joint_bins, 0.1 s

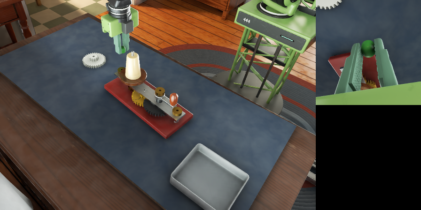R joints 13 41 101 0 39 -103, 846 -178 84, 0 0 -100, -100 0 0, 21. Torso joints 583. Camera 1302 413 606, -51 -46 -73, -71 71 5

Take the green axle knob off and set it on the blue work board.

129 131 130 128 123 127 0 128
